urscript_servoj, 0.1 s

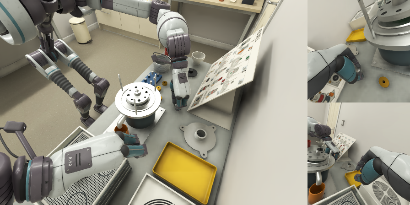R joints -38 115 68 83 154 -41 -52, 857 -357 180, 15 46 -88, 69 58 43, 15, tips 21 40 153, 30 75 154, 6 75 154. L joints 113 28 -78 87 70 -59 13, 867 -35 28, 0 0 -100, -71 71 0, 9, tips 22 -36 153, 23 -78 154, 9 -54 84. Torso joints 284. Base. Camera 978 -442 540, -31 55 -77, 86 50 1
servoj([-0.6659, 2.0106, 1.1952, 1.4453, 2.6803, -0.7077, -0.9058]) # right
rq_move(223) # right
set_thumb([0.021, 0.040, 0.153]) # right
set_index([0.030, 0.075, 0.154]) # right
set_middle([0.006, 0.075, 0.154]) # right
servoj([1.9686, 0.4973, -1.3588, 1.5112, 1.2225, -1.0228, 0.2287]) # left
rq_move(235) # left
set_thumb([0.022, -0.036, 0.153]) # left
set_index([0.023, -0.078, 0.154]) # left
set_middle([0.009, -0.054, 0.084]) # left
set_torso([0.284])
set_base([0.000, 0.000, 0.0000])

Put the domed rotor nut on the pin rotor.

set_thumb([0.022, 0.040, 0.153]) # right
set_index([0.030, 0.076, 0.154]) # right
set_middle([0.006, 0.076, 0.154]) # right
servoj([1.9930, 0.4895, -1.3427, 1.5124, 1.2381, -1.0547, 0.2322]) # left
rq_move(255) # left
set_thumb([0.022, -0.045, 0.151]) # left
set_index([0.024, -0.071, 0.152]) # left
set_middle([0.009, -0.054, 0.080]) # left
set_base([0.000, 0.000, 0.0001])
